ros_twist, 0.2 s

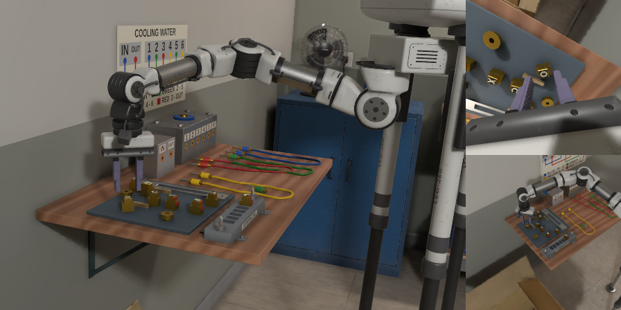R 852 65 70, -1 0 -100, 99 16 -1, 36. Base. Camera 847 1292 470, -18 -95 -25, -98 17 6

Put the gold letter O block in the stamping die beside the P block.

twist: {linear: {x: 0.002, y: -0.001, z: -0.007}, angular: {x: 0.00, y: 0.00, z: 0.00}}
gripper: {position: 0.036}
cmd_vel: {linear: {x: 0.000, y: 0.000}, angular: {z: 0.00}}
